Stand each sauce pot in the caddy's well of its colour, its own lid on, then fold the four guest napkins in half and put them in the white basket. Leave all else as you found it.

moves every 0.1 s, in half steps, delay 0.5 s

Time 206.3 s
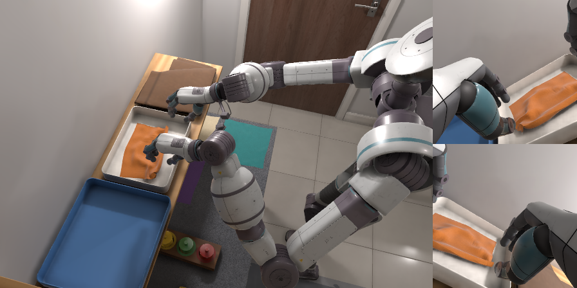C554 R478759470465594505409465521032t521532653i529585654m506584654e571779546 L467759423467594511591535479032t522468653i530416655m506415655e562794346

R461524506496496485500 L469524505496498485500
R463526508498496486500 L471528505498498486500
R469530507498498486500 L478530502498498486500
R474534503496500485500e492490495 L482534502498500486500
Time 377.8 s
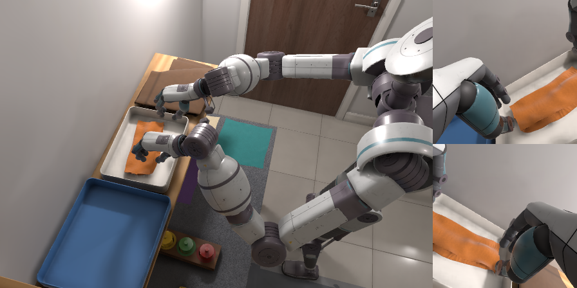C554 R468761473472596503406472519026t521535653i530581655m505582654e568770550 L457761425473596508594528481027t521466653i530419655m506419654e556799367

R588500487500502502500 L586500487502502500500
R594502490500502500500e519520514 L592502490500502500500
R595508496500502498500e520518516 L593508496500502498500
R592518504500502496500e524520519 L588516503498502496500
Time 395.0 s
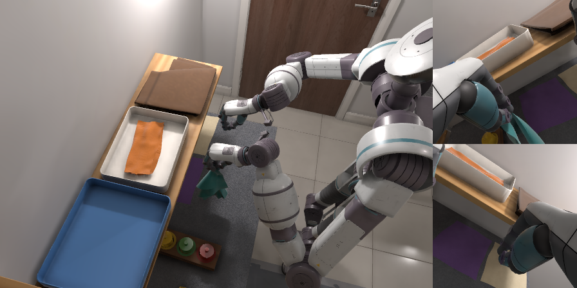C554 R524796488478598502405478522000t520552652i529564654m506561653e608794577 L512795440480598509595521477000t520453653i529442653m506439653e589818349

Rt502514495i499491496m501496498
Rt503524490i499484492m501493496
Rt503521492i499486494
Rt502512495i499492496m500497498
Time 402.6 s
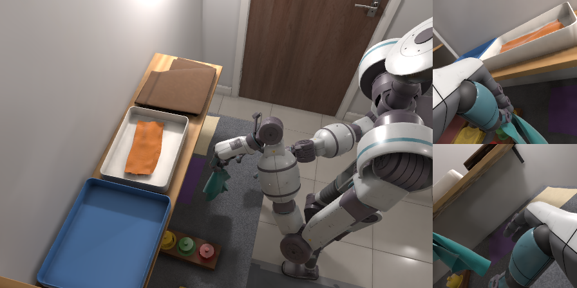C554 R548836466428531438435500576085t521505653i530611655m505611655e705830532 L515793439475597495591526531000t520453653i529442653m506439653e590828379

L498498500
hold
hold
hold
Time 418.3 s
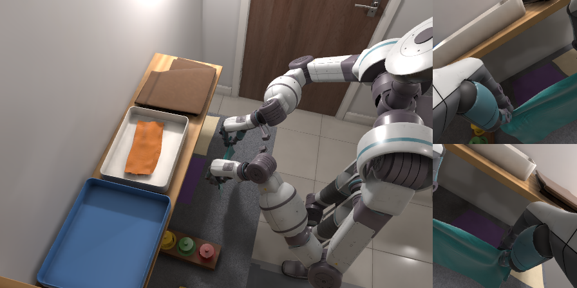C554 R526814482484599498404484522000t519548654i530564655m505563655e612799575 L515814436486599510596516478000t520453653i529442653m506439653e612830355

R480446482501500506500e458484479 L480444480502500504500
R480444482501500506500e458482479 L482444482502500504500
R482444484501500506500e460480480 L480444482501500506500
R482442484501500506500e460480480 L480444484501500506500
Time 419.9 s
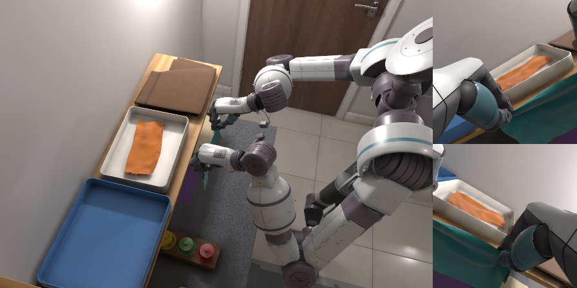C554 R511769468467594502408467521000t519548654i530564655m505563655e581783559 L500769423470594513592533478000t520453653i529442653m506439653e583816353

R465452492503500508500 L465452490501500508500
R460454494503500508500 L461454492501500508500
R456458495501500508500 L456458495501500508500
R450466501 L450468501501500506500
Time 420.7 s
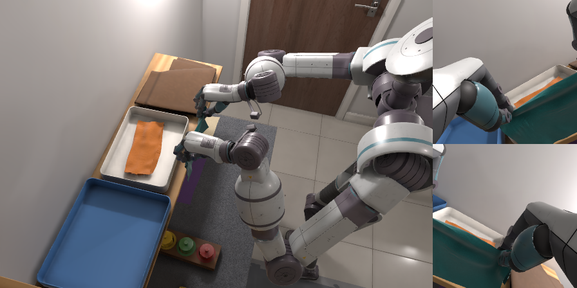C554 R497747464457590505412457521000t519548654i530563655m505563655e569770552 L486746418460590516588543479000t520453653i529442653m506439653e568805354

R440500516500500500500 L440500516
R440502516 L440500514
R440502514e496488498 L440502514
R440502516e494486497 L440502514
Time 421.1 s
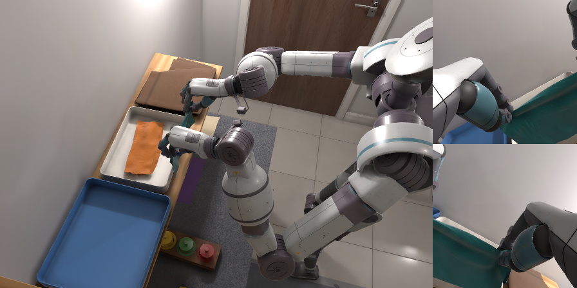C554 R485742465455589504413455520000t519548654i530563655m505563655e566765551 L474742420458589516587544479000t520452653i529442653m506439653e561800356

R438500515498500500500e492488495 L440500516500500500500
R438506515e493492491 L440504516
R438506515e493492491 L440504516500500500500
R440508516500500500500e493490491 L440506514
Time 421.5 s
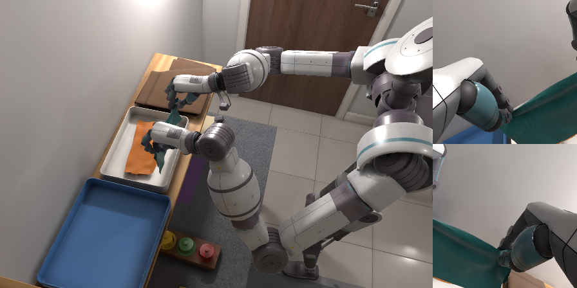C554 R472742468456590505413456520000t519548654i530563655m505563655e565763550 L461742423458590516587544479000t520452653i529442653m506439653e556796361

R442512516 L440510514500500500500
R442512514498500498500 L442512514498500498500
R442516514 L444514514
R446518512 L448516515
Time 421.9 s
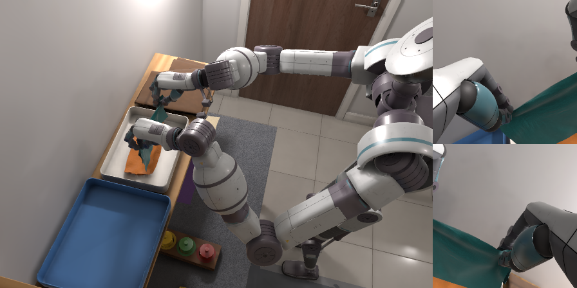C554 R459743471457590504412457520000t519548654i530563655m505563655e563760549 L448743426459590516588543479000t520452653i529442653m506439653e551792365

R455518511500500500500 L455516511500498500500
R469512507 L469510507
R483506504500500500500 L483504504500500500500
R494504503 L494502501
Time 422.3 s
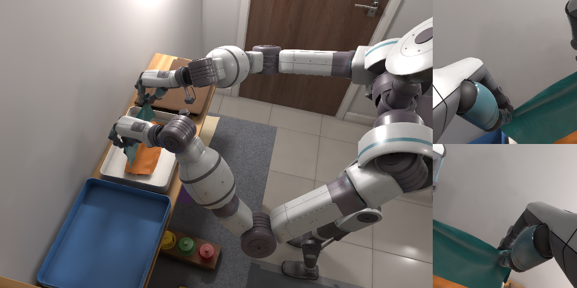C554 R446745474458591504411459521000t519548654i530563655m505563655e561758546 L435745429461591515589541479000t520452653i529442653m506439653e546788370

hold
hold
L500500500
hold
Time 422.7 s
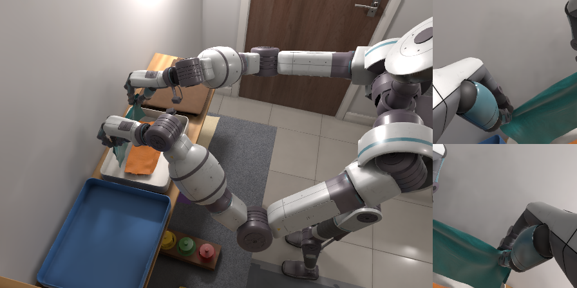C554 R437748476459591504411459521000t519548654i530563655m505563655e559757542 L427748431462591515589541479000t520452653i529442653m506439653e543785374

hold
hold
R500500500
hold
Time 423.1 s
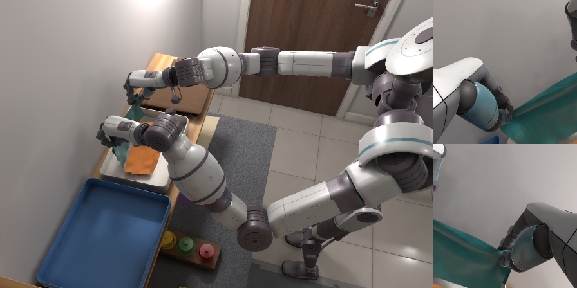C554 R437748477459591504411459521000t519548654i530563655m505563655e559757542 L426748431462591515589541479000t520452653i529442653m506439653e543785375

hold
hold
hold
hold
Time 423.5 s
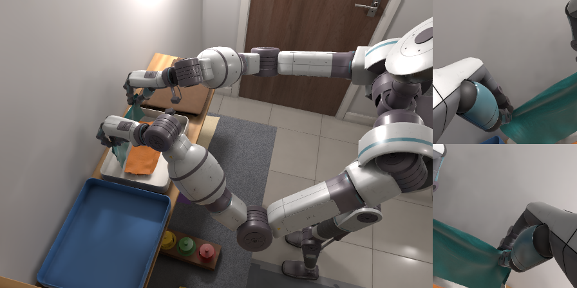C554 R437748477459591504411459521000t519548654i530563655m505563655e559757542 L426748431462591515589541479000t520452653i529442653m506439653e543785375

hold
hold
hold
R500504500 L500504500
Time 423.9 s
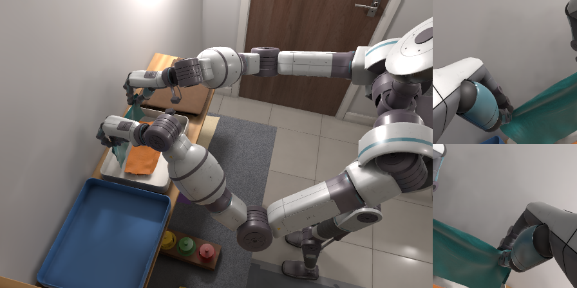C554 R437748477459591504411459521000t519548654i530563655m505563655e559757542 L426748431462591515589541479000t520452653i529442653m506439653e543785375

R500510500500498500500e501500506 L500508500
R500518500498498498500 L502516500500498498500
R504522500498498498500 L506522499
R514524498 L517522496
R525522495 L525518493
R531516491500500498500 L531512493498500498500
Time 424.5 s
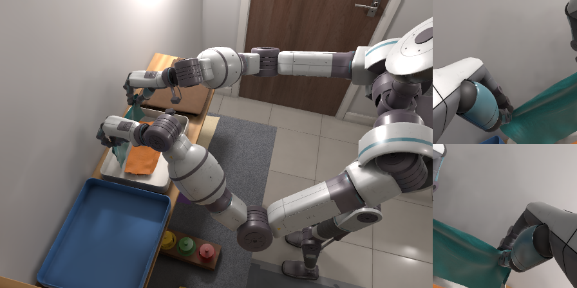C554 R437749476459591504411459521000t519548654i530563655m505563655e559757542 L426748431462591515589541479000t520452653i529442653m506439653e543785375

R533512492500502498500 L531510493
R531516493500502498500 L529510493500502498500
R531522493500502496500 L527514493500504496500
R529518493500502496500e507510507 L525512493
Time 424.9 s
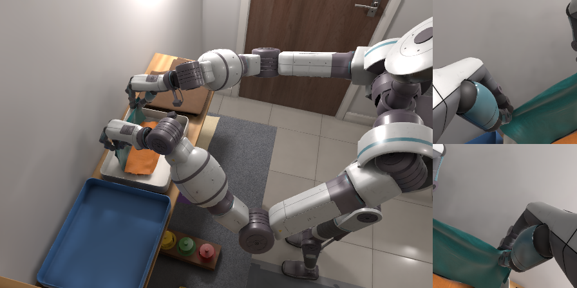C554 R439754476460592502410460520000t519548654i530563655m505563655e560760544 L429753430462591515589540480000t520452653i529442653m506439653e545788374

R527520493498504498500e507510507 L523510494500502498500
R523522494 L519508496500504498500
R519524494500502498500 L514508498
R511514495 L508504497
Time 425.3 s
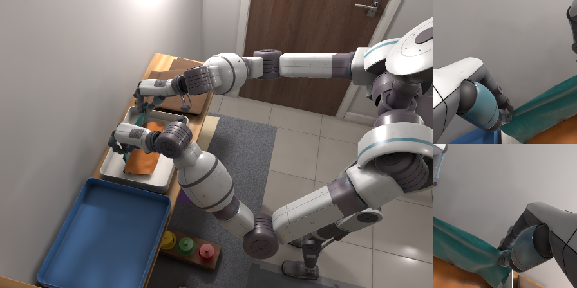C554 R446757475461592503410461521000t519548654i530563655m505563655e563764545 L435755429463592515590539479000t520452653i529442653m506439653e549792371

R504510496 L504504498
R502506498
hold
hold
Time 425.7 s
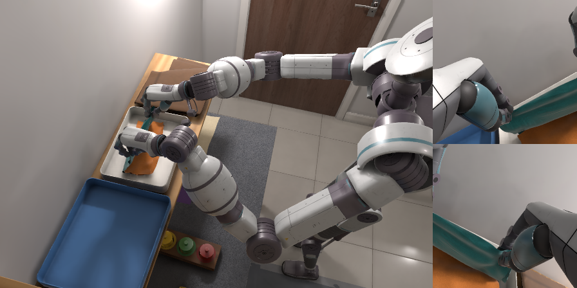C554 R451762473462592503410462523000t519548654i530563655m505563655e565767547 L440757428465592516590538477000t520452653i529442653m506439653e551794368

hold
hold
R498500502
R494500501 L498500502
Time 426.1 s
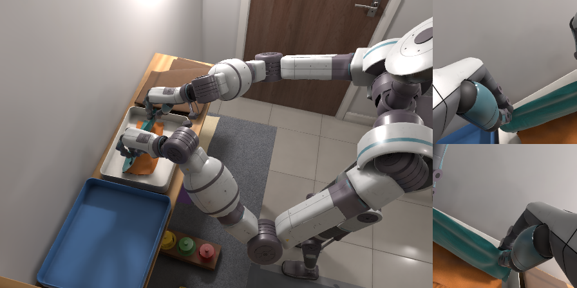C554 R453763473462593504410463523000t519548654i530563655m505563655e565768547 L441758428465592516590538477000t520452653i529442653m506439653e552795367

R490502503500498500500 L494500503500498500500
R483504504500496500500 L490500503500496500500
R479504508500494500500 L488500503500494500500
R477504506500494502500 L485500504500494500500
R477506506500494502500 L485500504500496500500
R477508506498494500500 L485500504500496500500
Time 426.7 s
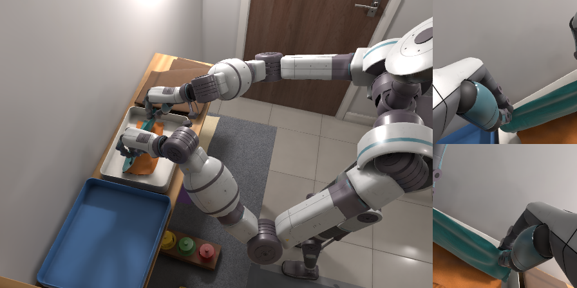C554 R452763473463593503410463523000t519548654i530563655m505563655e565768547 L441758428465592516590538477000t520452653i529442653m506439653e552795368

R477508506 L485500504500496500500
R477508506500496502500 L485502504500496502500
R481510504500496502500 L485502504500496502500
R485510504 L487502505
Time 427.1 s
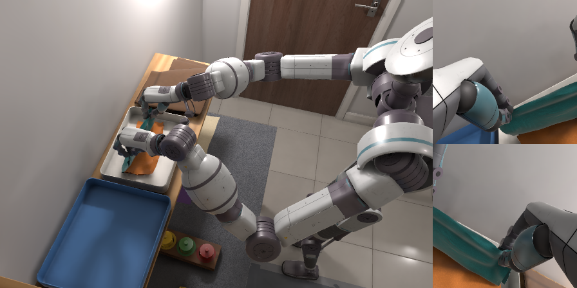C554 R448764474462593502409463520000t519548654i530563655m505563655e565768547 L438758429465592515591537480000t520452653i529442653m506439653e551794370

R490506501500498500500 L492500503500498500500
R494504501 L494502501
R496502502
hold
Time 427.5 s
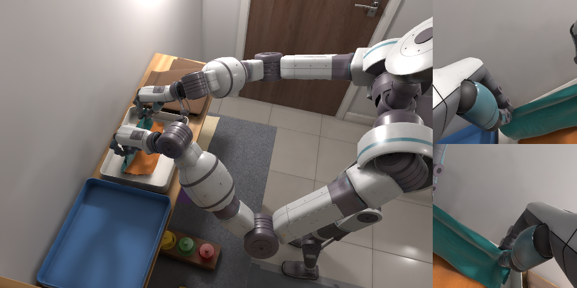C554 R443766475462593500409463517000t519548654i530563655m505563655e565768546 L435758429464592514591538483000t520452653i529442653m506439653e550793372

hold
hold
R502502498e501496506 L504502498
R504504498500498500500 L506506497500498500500
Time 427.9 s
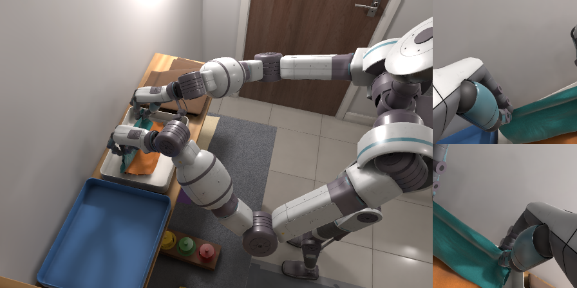C554 R441767475462593500409463515000t519548654i530563655m505563655e565768546 L433758430464592513591538484000t520452653i529442653m506439653e549792373

R506506499500496500500 L510510497500496500500
R510508499500496500500 L516512498500496500500
R514508498500494500500 L523514496500494500500
R514510498500494500500 L527516493500492498500
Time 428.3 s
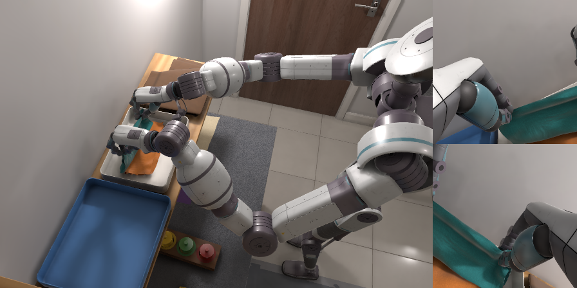C554 R440768475462593500409463516000t519548654i530563655m505563655e565768546 L433758430464592513591538484000t520452653i529442653m506439653e549792373

R516510498500494498500 L527518493500492498500
R516510498500492498500 L527516495500494498500
R517508496500492498500 L527516495498494498500
R515508496500494496500 L527516495498494498500
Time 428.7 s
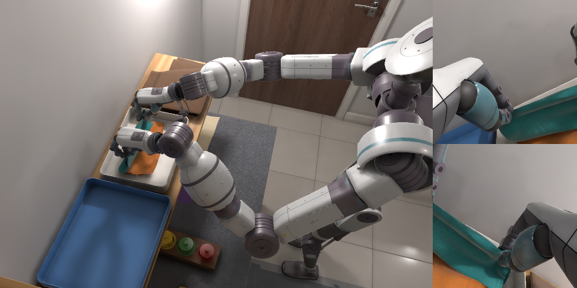C554 R442769475462593499408463513000t519548654i530563655m505563655e566768547 L435761429464592512592538487000t520452653i529442653m506439653e551795372

R515508496500494496500 L525520495498494496500
R515510496498494496500 L523520494498494496500
R514510498498494496500 L523522496498494496500
R512510499500494496500 L521522496500494496500
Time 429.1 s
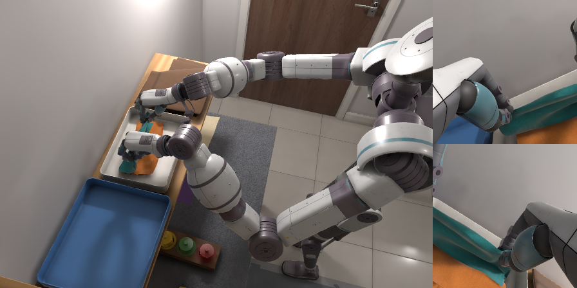C554 R446771474463593497407463508000t519548654i530563655m505563655e568770550 L441764428464593511593537492000t520452653i529442653m506439653e554799371

R512512497500496496500 L521524496501494494500
R513512495501496494500 L519524496499496494500
R513510495 L517526496499498494500
R512510497498498496500 L517528496499498494500
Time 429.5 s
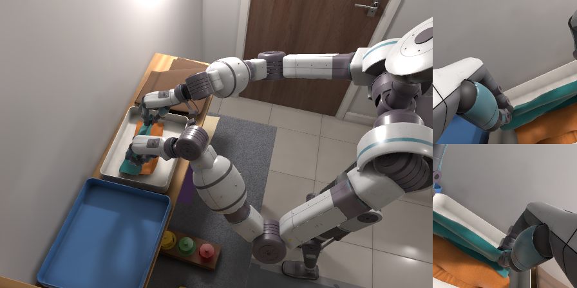C554 R449773473466594495406466504000t518548654i530563655m505563655e569771552 L447768427466594508594535495000t520452653i529442653m506439653e558802370

R512512497499498494500 L515526496
R508510499501498494500 L510520497500498496500
R504506498 L506514499500498496500
R502506498 L504510500
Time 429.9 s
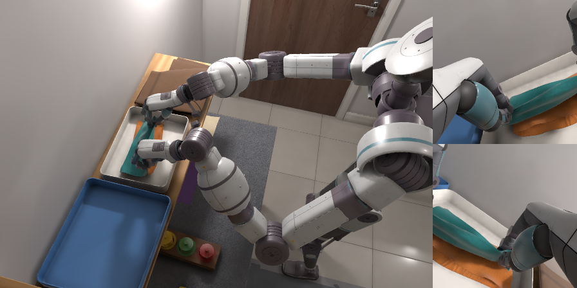C554 R452775473469595495405469501000t518548654i530563655m505563655e570772553 L451773426469595507595531499000t520452653i529442653m506439653e561805370

hold
hold
hold
hold
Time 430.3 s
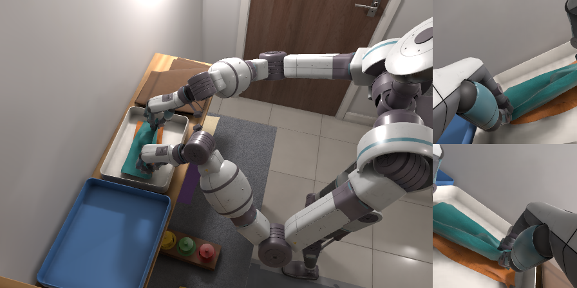C554 R454777472472596494404472500000t518548654i530563655m505563655e571773553 L454778425472596506596528500000t520452653i529442653m506439653e564808369

hold
hold
R504498500 L500500498
R508498499500502500500 L500500498500502500500
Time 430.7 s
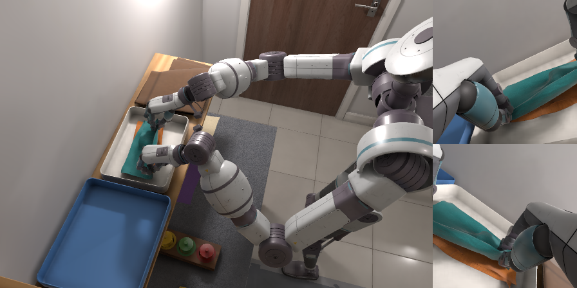C554 R454778472472596494404472500000t518548654i530563655m505563655e571773553 L455779425472596506596528500000t520452653i529442653m506439653e564808369

R512498497500506500500e500498502 L500498498500506500500
R517500496500510500500 L502498496500510500500
R521500496500512500500 L502500496500512500500
R523502494500512498500 L502502496500514500500
R521502496500512498500 L502500498500512500500
R519504496500510500500 L502500498500510500500
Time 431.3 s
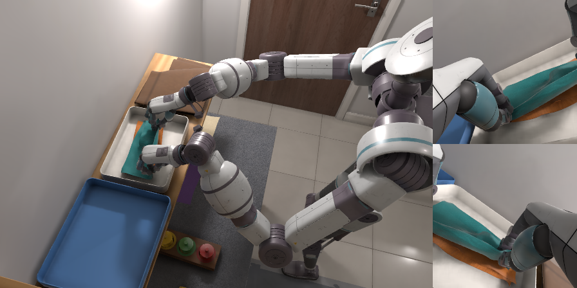C554 R455778472472596494404472501000t518548654i530563655m505563655e571773553 L455779425472596506596528499000t520452653i529442653m506439653e564808369

R514506498502508500500 L502502498500508500500
R508504499
R502500500500502500500
hold
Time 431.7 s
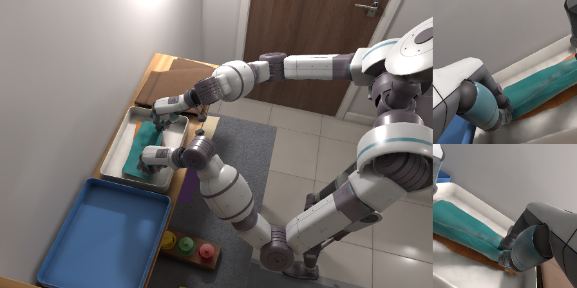C554 R460778471472596497404473509000t519548654i530564655m505563655e571774553 L455779424473596509596528490000t520452653i529442653m506439653e565808366

hold
hold
R500494500 L496494500500502500500
R498486500500502502500 L494486501
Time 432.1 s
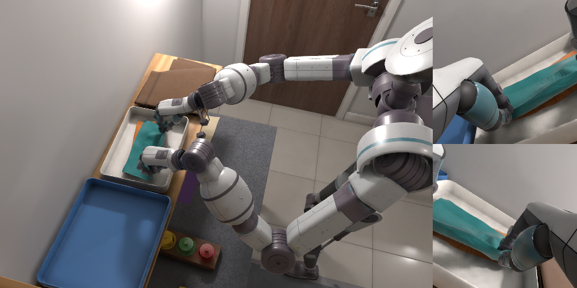C554 R462779471472596498405472514000t519548654i530564655m505563655e572776552 L455779424473596510595528486000t520452653i529442653m506439653e566808364

R496474500502504504500 L490472501502504504500
R494464501502504504500 L488460503501504506500
R494454501501506506500e486476498 L484450502501506506500
R494446503501506506500 L483442504501506506500
R492442503501506508500 L484440502501506508500
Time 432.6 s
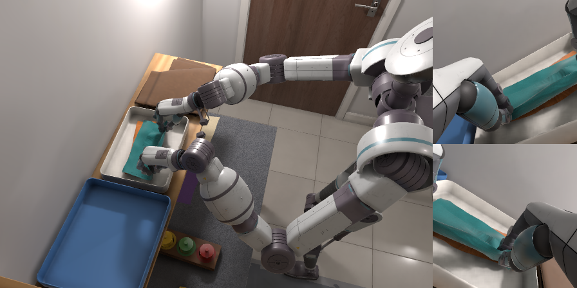C554 R462778471472596498405472514000t519548654i530564655m505563655e571776552 L455779424473596510595528486000t520452653i529442653m506439653e565807364

R492440501501504508500 L486440502501506508500
R494438499503504508500 L488438503503504508500
R498438500503504508500e484468496 L492438501503502508500
R510442497503502508500e490470503 L506442499503502508500
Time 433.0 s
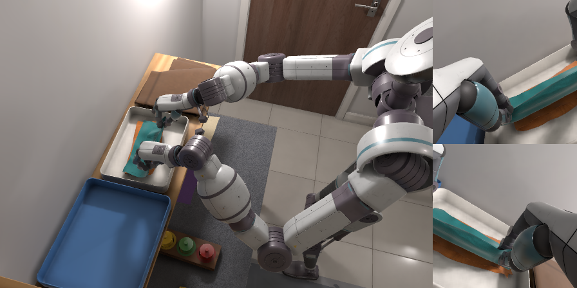C554 R461771471468595500407469517000t519548654i530563655m505563655e569772551 L452771425471595512593531483000t520452653i529442653m506439653e561804365

R525446495501500508500 L523444494501502508500
R539454492501500506500 L539454490501500508500
R549462489501500506500 L550464487501500506500
R556474486502500504500 L556476486502500504500
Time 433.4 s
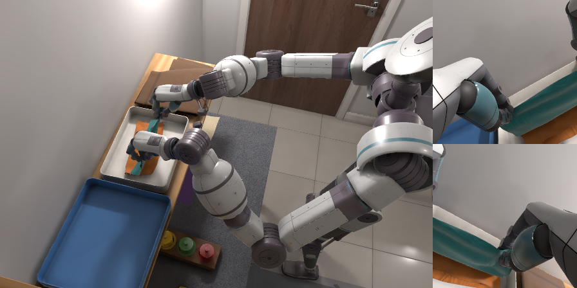C554 R459758471463593502409463520000t519548654i530563655m505563655e566767549 L449758426466593514591537480000t520452653i529442653m506439653e555798366

R560486484502500502500e503500506 L560484484
R560492484e503502506 L562494485500500502500
R562494487e504504504 L562496485
R562498487500500500500e504506502 L562498485500500500500
